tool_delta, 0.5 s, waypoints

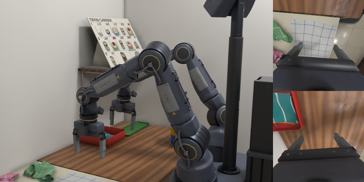R -69 484 1671, -6 100 4, 87 8 -48, 108. L -178 479 1279, 0 100 0, 87 0 -49, 109. Base. Camera 625, 0 18 98, 100 -1 0

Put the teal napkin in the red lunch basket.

R479538490491500500500 B500500500
